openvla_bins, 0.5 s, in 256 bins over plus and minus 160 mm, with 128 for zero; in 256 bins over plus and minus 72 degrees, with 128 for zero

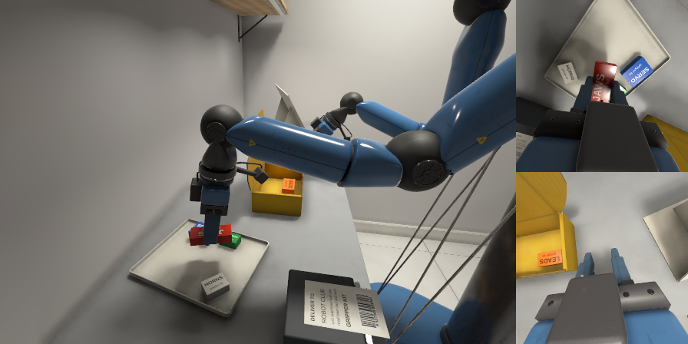R 170 -94 939, -66 62 43, 18 -43 89, 34. L -99 123 520, -17 90 41, -13 -43 89, 34. Base. Camera 423, 0 -90 -44

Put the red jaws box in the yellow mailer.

128 128 128 128 128 128 93 165 109 146 132 107 122 0 128 128 128
